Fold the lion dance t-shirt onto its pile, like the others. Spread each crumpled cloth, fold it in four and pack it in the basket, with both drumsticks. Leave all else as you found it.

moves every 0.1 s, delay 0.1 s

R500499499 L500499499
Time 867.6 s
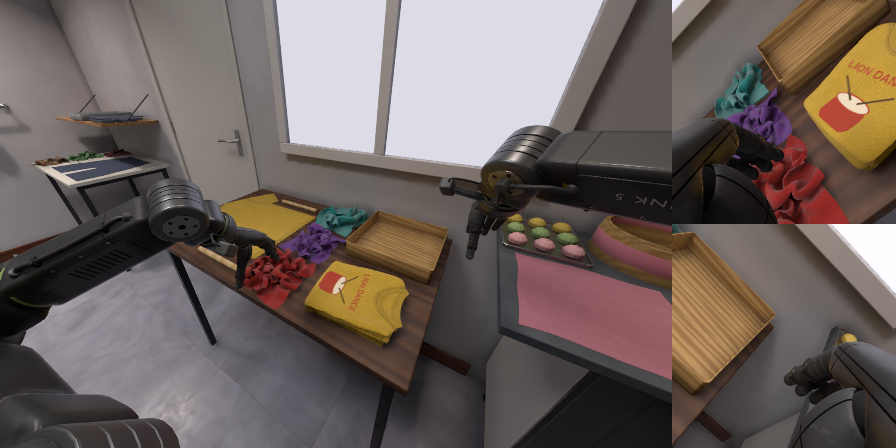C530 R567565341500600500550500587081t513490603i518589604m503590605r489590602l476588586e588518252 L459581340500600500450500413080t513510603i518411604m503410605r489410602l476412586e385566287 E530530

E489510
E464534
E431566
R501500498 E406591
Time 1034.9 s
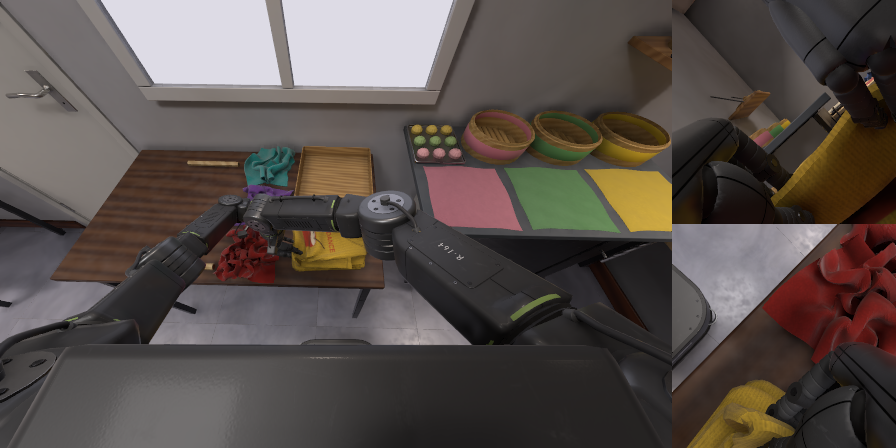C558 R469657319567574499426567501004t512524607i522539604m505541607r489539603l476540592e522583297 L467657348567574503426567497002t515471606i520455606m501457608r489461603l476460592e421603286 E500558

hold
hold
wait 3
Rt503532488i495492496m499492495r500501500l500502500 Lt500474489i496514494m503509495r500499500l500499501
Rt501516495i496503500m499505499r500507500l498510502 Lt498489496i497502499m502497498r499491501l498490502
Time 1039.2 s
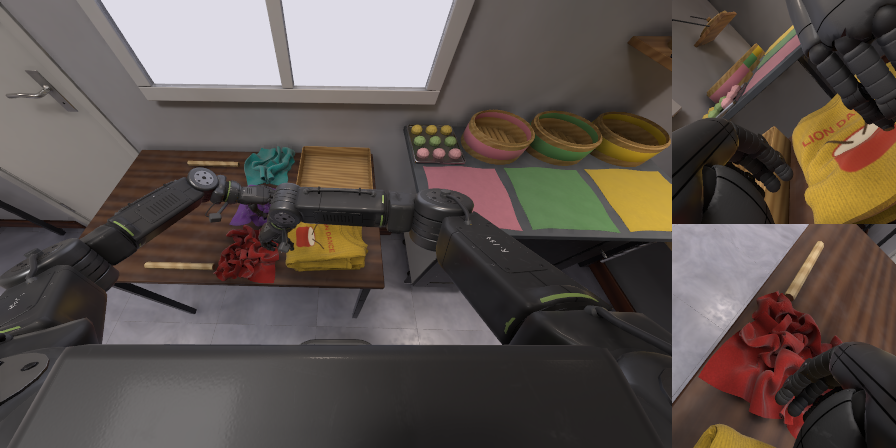C558 R461644317524597497404524516045t513511604i517568605m503568605r490568602l477570592e546587302 L451644348530595505406531482044t513489604i518432605m504432605r489432602l477430592e393588277 E500558

R510495497501503502500 L499497498500499501500
R520490495501505505500 L498496498500497502500
R531485494501508507500 L496495497500495503500
R539482493502510508500 L495495496499494504500
R545479492502512509500 L494494495499492505500
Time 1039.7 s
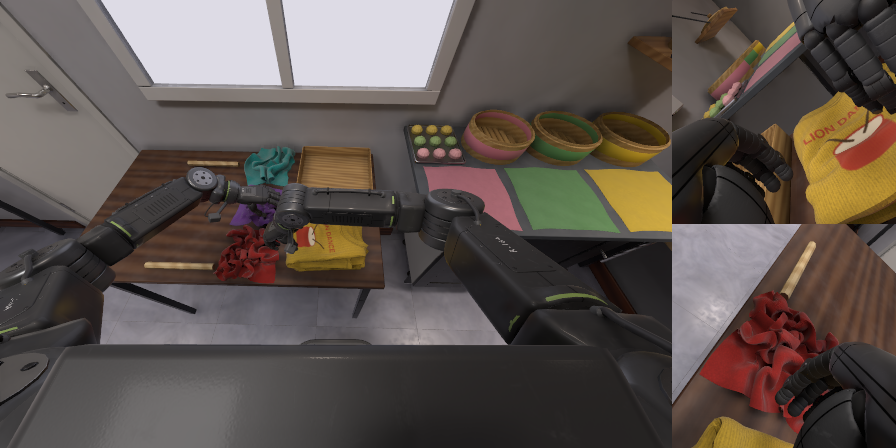C558 R466642316520598496404521520045t513511604i517568605m503568605r490568602l477570592e553587302 L451643347529596506406529480044t513489604i518432605m504432605r489432602l477430592e392587276 E500558

R550478491502514510500 L492494495499492505500
R555477491502515510500e567497484 L491493495498491505500
R559477491503516509500 L491492495498490506500
R563477492503516508500 L491492495498489506500
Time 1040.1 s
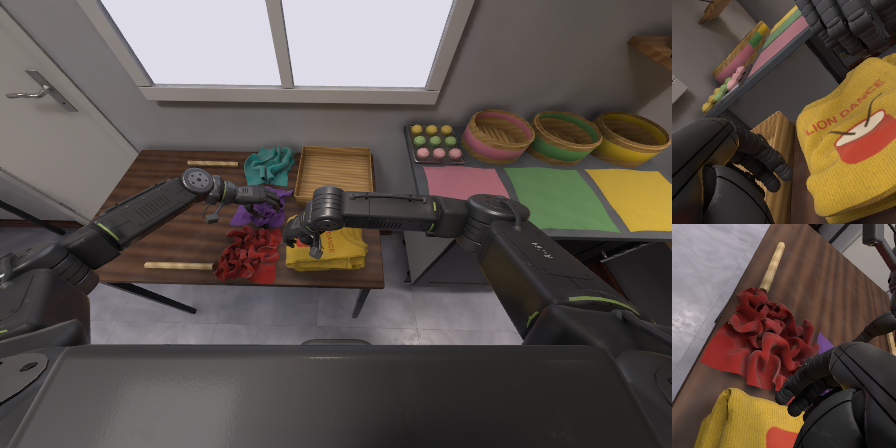C558 R477636315511599497406512531045t513511604i517568605m503568605r490568602l477570592e571588299 L448642347524597507407525473044t513489604i518432605m504432605r489432602l477430592e389584274 E500558

R565479492503517507500 L490491495498489506500
R567481494502517505500 L490491494498489506500
R568483496501517503500 L489491494497489506500
R568486497500517501500 L489492494497489506500
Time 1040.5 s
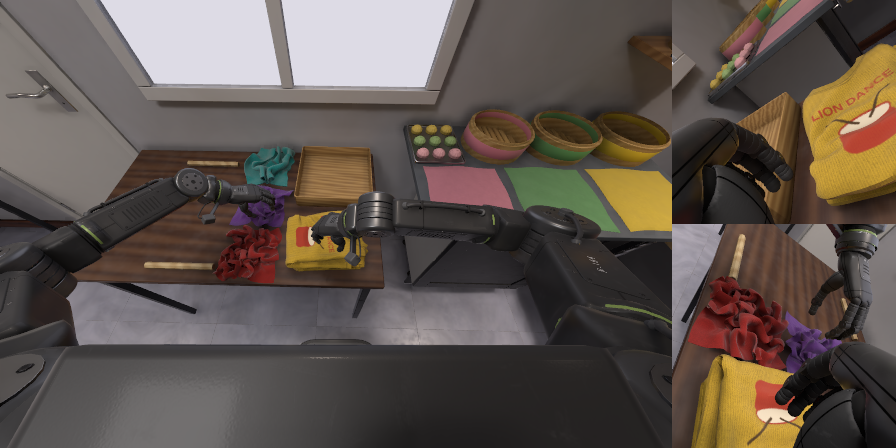C558 R495629313502600499412502547045t513511604i517568605m503568605r490568602l477570592e592585290 L445640346517598507409519463044t513489604i518432605m504432605r489432602l477430592e385580271 E500558

R568487499500517500500 L489491495497489506500e491484495
R568489499500517500500 L489492495497489506500e492484496
R566490499500516500500 L490492495497489506500
R564492499500515500500 L490492495497490505500
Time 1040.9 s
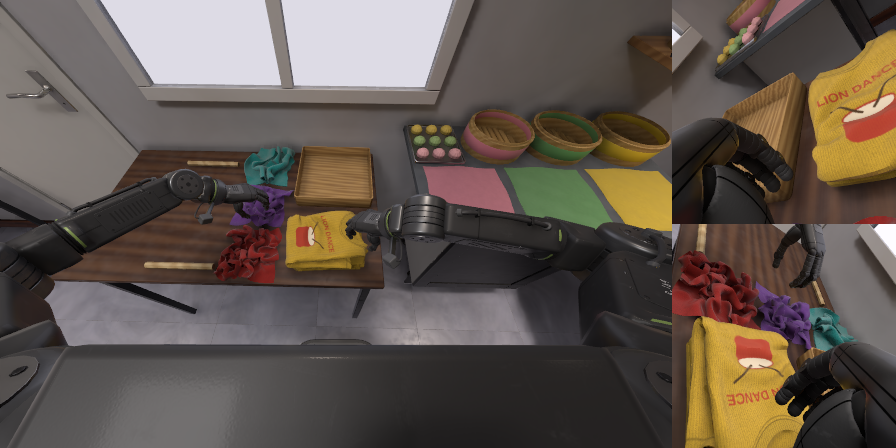C558 R518624312499600500423499564045t513511604i517568605m503568605r490568602l477570592e609579278 L440637344509599505414511451044t513489604i518432605m504432605r489432602l477430592e382575269 E500558

R560492499500514499500 L491492495497490505500
R556494500500513499500 L491493495497491504500
R551495500500512499500 L492494496497492504500
R545497500500510500500 L493495497498493503500
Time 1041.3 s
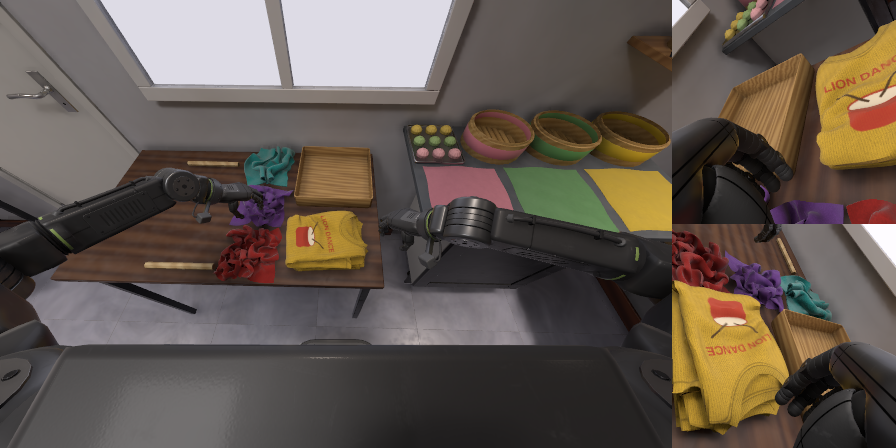C558 R534623312499600500432499574045t513511604i517568605m503568605r490568602l477570592e620571263 L437635343504600503419505442044t513489604i518432605m504432605r489432602l477430592e380572268 E500558

R538498499500508500500 L494496497498494503500
R527499499500506500500 L496496498
hold
hold
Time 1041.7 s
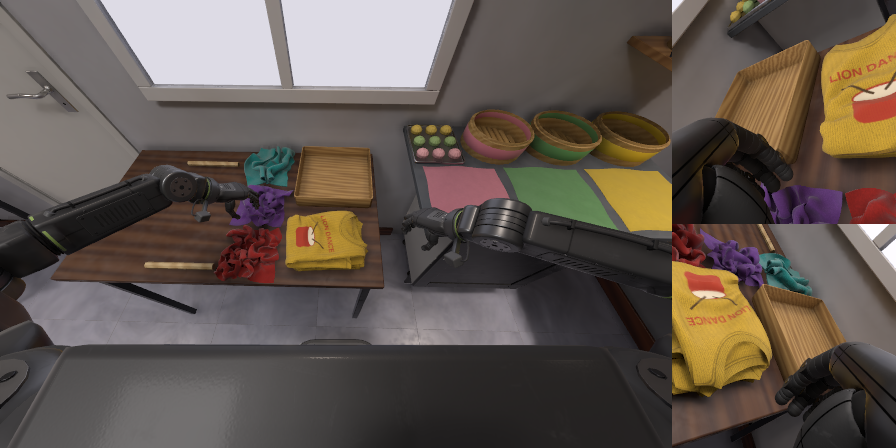C558 R548622312499600500441499581045t513511604i517568605m503568605r490568602l477570592e625564253 L435634342500600501423501436044t513489604i518432605m504432605r489432602l477430592e379570267 E500558

hold
hold
hold
R494502499500501500500t500503500i500497500m500497500r500497500l500497500
R488505500501503500500t500505500i500495500m500495500r500495500l500495500
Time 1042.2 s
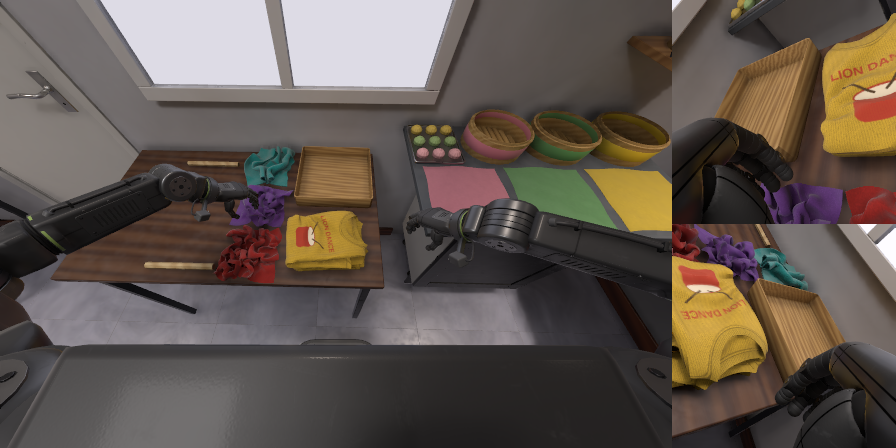C558 R550622312499600500442499582045t513511604i517568605m503568605r490568602l477570592e625563252 L435634342500600500424500435044t513489604i518432605m504432605r489432602l477430592e379570267 E500558

R482509501502505501500m500495500r500495500l500495500 L500500499
R478511502502506501500t500501500i500499500m500499500
R475513502503507502500t500507499i500497499m500498499r500498500e488522521
R472515502504507502500t500501500i500498500m500499500l500499500
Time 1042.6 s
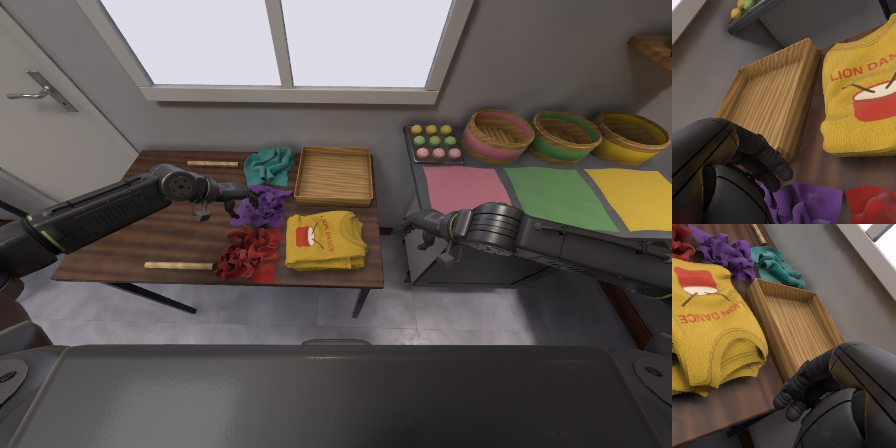C558 R546624313499600502446498584036t513515604i517564605m503563605r490563602l477565592e624567256 L435634342500600500424500435044t513489604i518432605m504432605r489432602l477430592e379570267 E500558

R471518502505508502500t500504500i500497500m500498500
R470520502505509503500t501510498i500494499m500496499
R471522502506509503500t500499500i501500500m500499500
R471523502506509503500
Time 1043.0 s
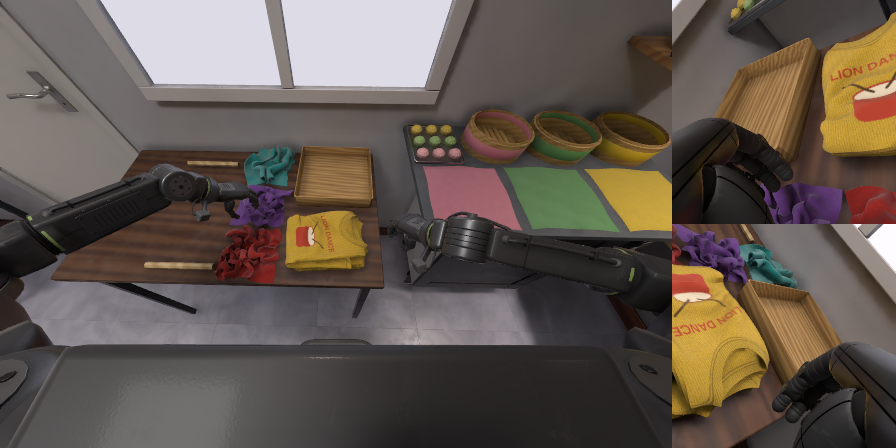C558 R537629314497600506453494588027t513520604i517560605m503561605r490562602l477564592e619575262 L435634342500600500424500435044t513489604i518432605m504432605r489432602l477430592e379570267 E500558

R472524503507509503500i500503501m500502501
R473525502508510503500
R476527503509510503500
R478527502509510503500
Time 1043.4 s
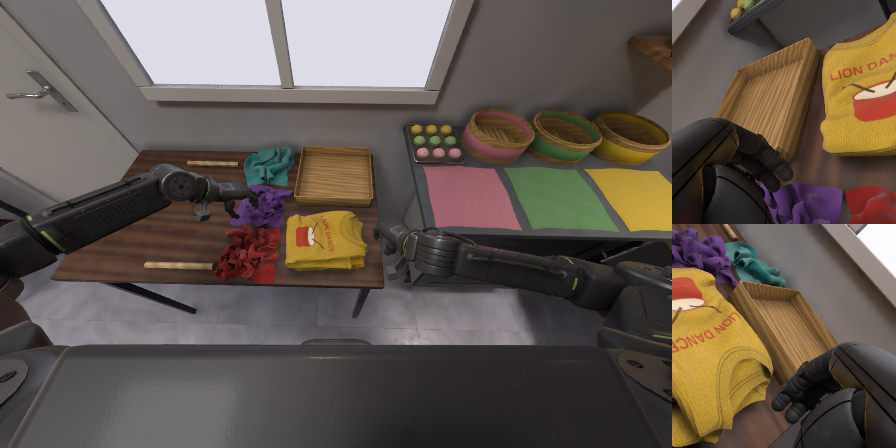C558 R529636316495599512462487591032t513517604i518562605m503562605r490562602l477564592e612587266 L435634342500600500424500435044t513489604i518432605m504432605r489432602l477430592e379570267 E500558

R481528502509510503500e476532498
R483529501509509503500e477530496
R486532501511509503500e478530492
R488534500512510503500e477531488
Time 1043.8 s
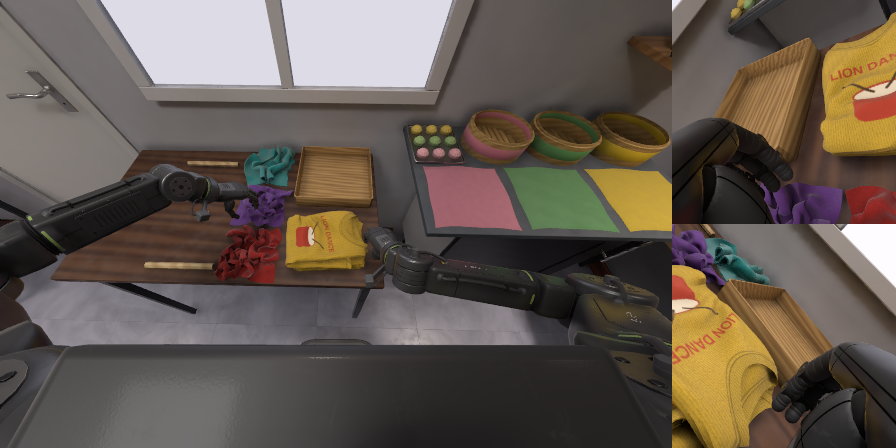C558 R523644317494598521471479593032t513517604i517561605m503562605r490562602l477564592e605597266 L435634342500600500424500435044t513489604i518432605m504432605r489432602l477430592e379570267 E500558

R490534500513509503500
R491533499513509503500
R493529500511507503500
R494524501508505502500
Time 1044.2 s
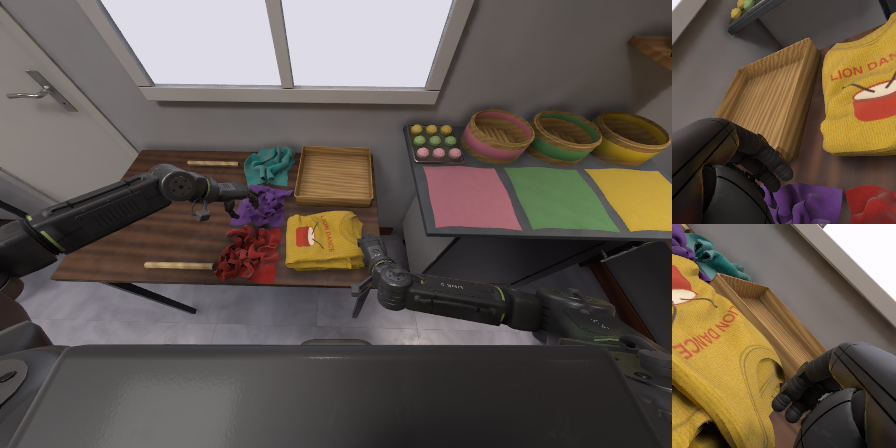C558 R519655318494594534482465592032t513517604i517561605m503562605r490562602l477564592e598606262 L435633342500600500424500435044t513489604i518432605m504432605r489432602l477430592e379570267 E500558

R496517506505503501500
R497511511
R498506516
R499503518
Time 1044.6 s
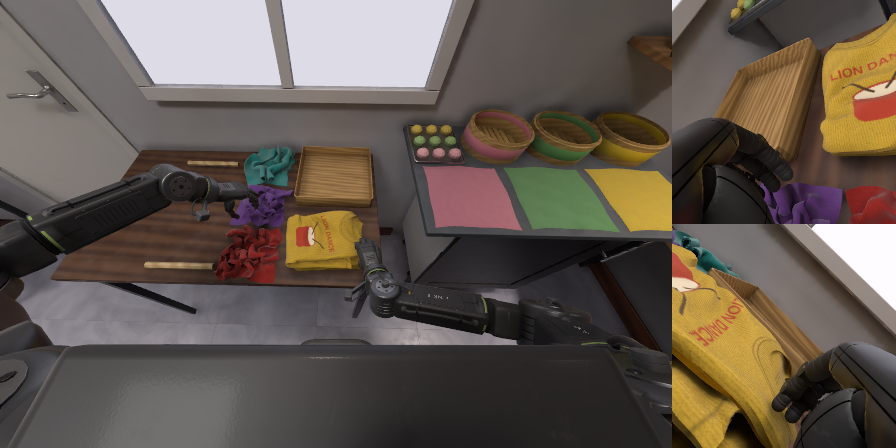C558 R517661320494591541486458590032t513517604i517561605m503562605r490562602l477564592e594610260 L435634342500600500424500435044t513489604i518432605m504432605r489432602l477430592e379570267 E500558

R500502515t500499501
hold
Rt499498501
R501501501
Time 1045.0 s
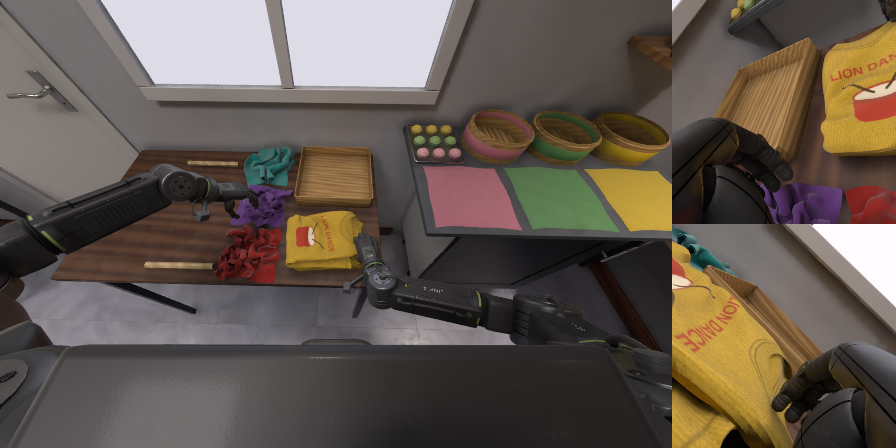C558 R517662325494591541487458590031t513518604i517561605m503562605r490562602l477564592e592611262 L435634342500600500424500435044t513489604i518432605m504432605r489432602l477430592e379570267 E500558

Rt499498500
hold
Rt500502500i500497500m500497500r500497500l500497500
Rt500504500i500495500m500495500r500495500l500495500
R501501500i500495500m500495500l500495500
Rt500504500i500495500m500495500r500495500l500495500
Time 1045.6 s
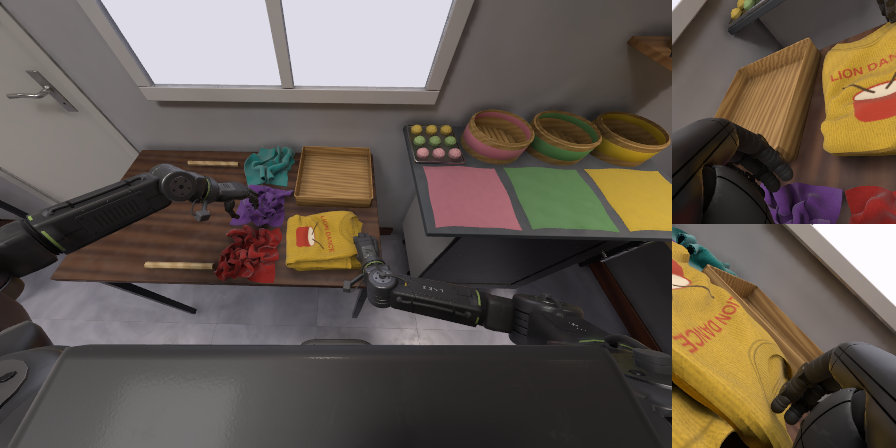C558 R517662325494591541487458590027t513519604i517559605m503559605r490559602l477561592e592611262 L435634342500600500424500435044t513489604i518432605m504432605r489432602l477430592e379570267 E500558

Rt500504500i500495500m500495500r500495500l500495500
Rt500504500i500495500m500495500r500495500l500495500
R500500500t500504500i500494500m500494500r500495500l500495500
Rt500504500i500494500m500494500r500495500l500495500
